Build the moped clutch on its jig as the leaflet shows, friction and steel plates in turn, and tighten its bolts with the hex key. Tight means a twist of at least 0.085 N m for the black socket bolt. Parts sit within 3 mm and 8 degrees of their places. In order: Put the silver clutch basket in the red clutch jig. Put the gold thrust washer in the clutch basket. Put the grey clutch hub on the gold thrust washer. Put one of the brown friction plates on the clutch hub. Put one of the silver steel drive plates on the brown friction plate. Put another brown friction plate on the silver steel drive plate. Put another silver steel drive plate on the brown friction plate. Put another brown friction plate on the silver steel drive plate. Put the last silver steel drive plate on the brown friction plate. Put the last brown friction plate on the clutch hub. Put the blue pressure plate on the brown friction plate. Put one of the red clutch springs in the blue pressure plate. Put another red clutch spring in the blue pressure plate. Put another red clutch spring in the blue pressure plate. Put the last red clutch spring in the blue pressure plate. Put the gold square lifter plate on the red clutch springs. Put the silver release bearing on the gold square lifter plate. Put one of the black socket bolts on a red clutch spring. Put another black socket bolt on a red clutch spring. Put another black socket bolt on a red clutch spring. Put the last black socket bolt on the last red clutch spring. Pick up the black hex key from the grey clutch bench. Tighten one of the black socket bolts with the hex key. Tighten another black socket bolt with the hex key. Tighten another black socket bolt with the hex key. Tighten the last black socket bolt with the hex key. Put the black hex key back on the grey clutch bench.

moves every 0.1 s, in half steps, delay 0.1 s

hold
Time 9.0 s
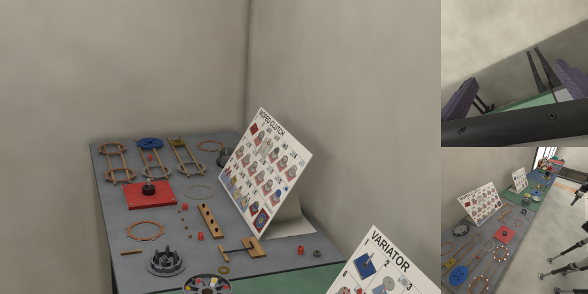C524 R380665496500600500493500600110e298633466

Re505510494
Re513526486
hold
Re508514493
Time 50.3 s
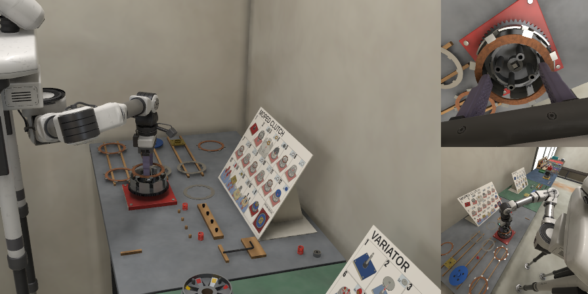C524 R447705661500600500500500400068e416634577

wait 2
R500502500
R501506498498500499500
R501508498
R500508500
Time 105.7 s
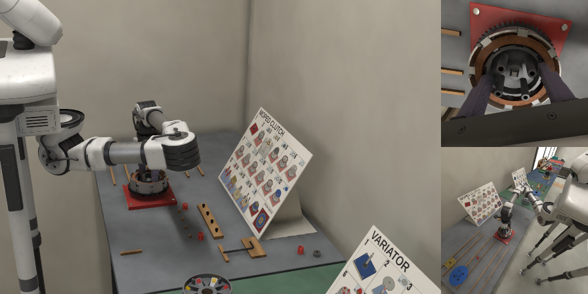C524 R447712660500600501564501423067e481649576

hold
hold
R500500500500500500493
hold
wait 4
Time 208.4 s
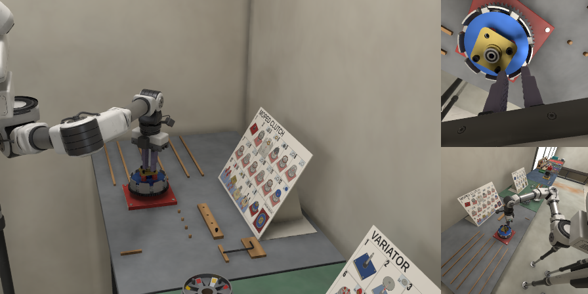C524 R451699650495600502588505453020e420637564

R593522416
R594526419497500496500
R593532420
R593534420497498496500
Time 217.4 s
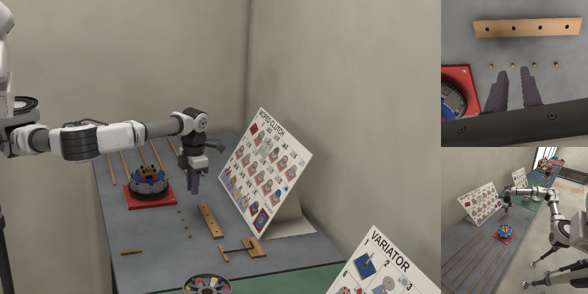C524 R488705622499600501545501411019e420640563

R581536404499520497500
R579538403498512499500
R579542405498506499500
R576544410
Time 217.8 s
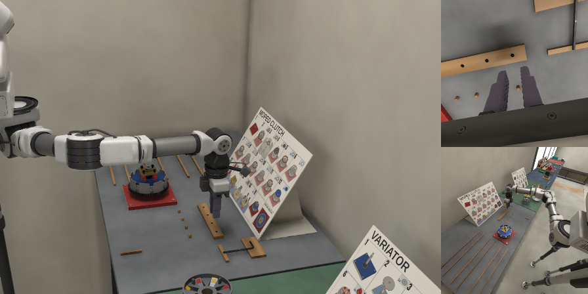C524 R506712601499600501530501405019e423647564

R570546418
R553544439498498499500
R535536464
R518520484
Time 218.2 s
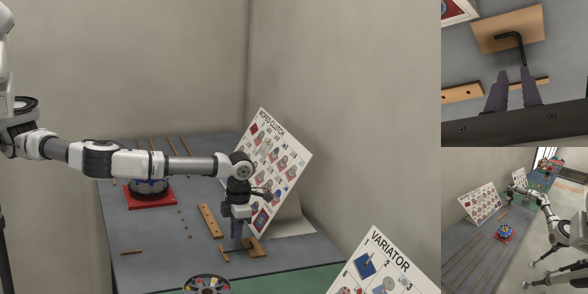C524 R520721583499600501529501404019e431656572

hold
hold
hold
hold
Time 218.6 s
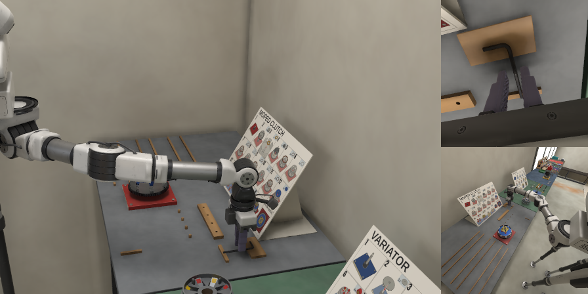C524 R523724581500600500530500404019e433658574

R500500500
hold
R502500501
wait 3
R502514501
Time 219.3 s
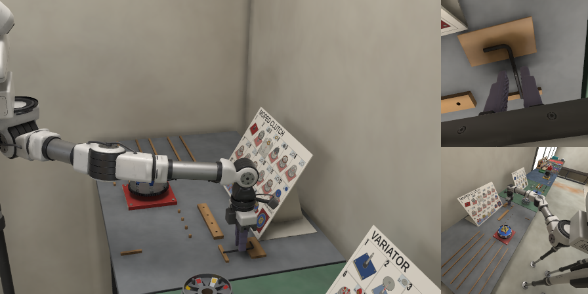C524 R523724582500600500530500404019e433658574

R504526500500500500481
R502520501
R500506500
hold
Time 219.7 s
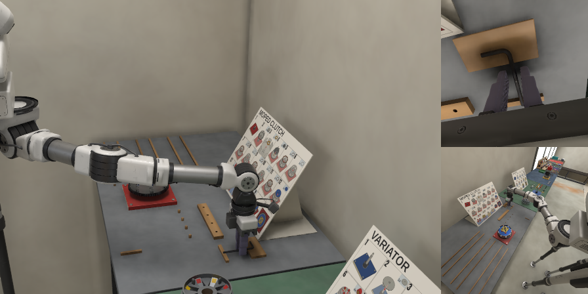C524 R523728582500600500530500404019e433660575

hold
hold
hold
hold
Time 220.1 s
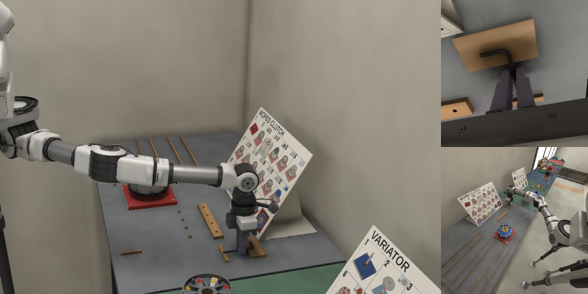C524 R523727582500600500530500404005e433660575

hold
hold
R500478500
R499450502500498500500
R489420515500486500500
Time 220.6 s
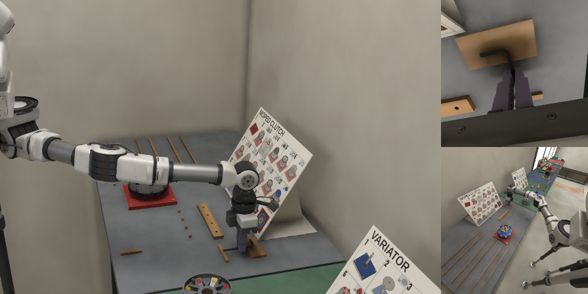C524 R523724582500600500530500405005e433659575

R475404530500470500500
R459400549502450501500
R448406564502436501500
R439412573503432499500
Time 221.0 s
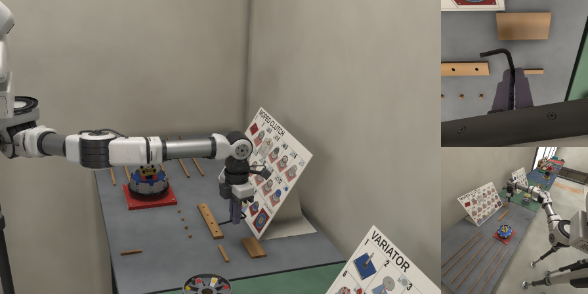C524 R517704589500600500555500416005e429648571

R434418577504432500500
R431432585508436497500
R427448594513442495500
R421464600519450493500
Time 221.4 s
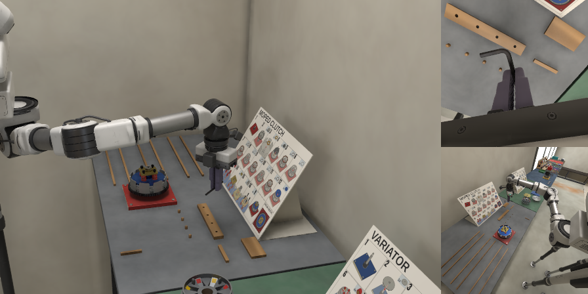C524 R502688606503600504588499452005e421638564

R420478604523454493500
R418490607528460493500
R415494608529462496500
R415494608530462497500
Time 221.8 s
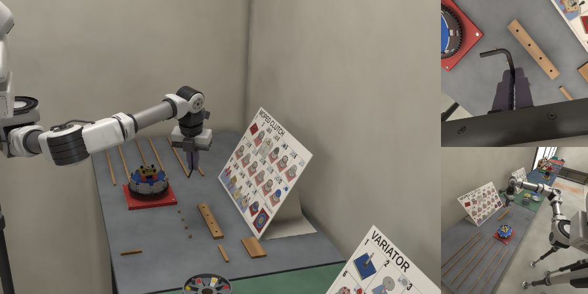C524 R484684628504598521598499482005e414639558

R415494610529462499500
R413496609530464501500
R413496609530464503500
R415494604529464505500
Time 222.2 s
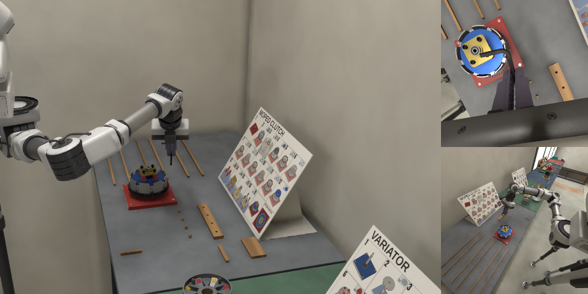C524 R465683651497591541600500510005e414648555

R422494594526468506500
R441494569520476505500
R461496546514484504500
R480498524
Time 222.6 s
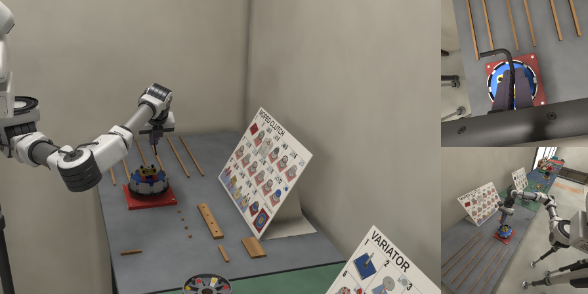C524 R450682668484584552595499530005e419656558

hold
hold
hold
R500502500502498501500
R497506496507496503500e493512492
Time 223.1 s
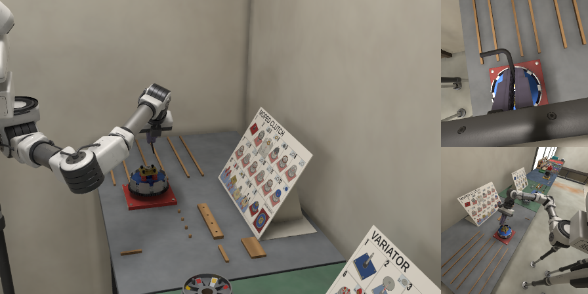C524 R448681669482582554595500532005e420658559

R492514494519492507500e482530482
R486518491532488513500e469546472
R485520489545486517500e461564470
R489516486556488522500e453576469
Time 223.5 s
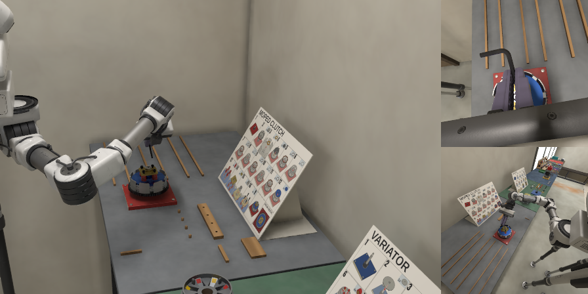C524 R446684668472570565592500539005e417664556

R496508485564492528500e454582476
R507500481566498529500e457574484
R517498477560508527500e454564485
R525500476551514522500e459554489
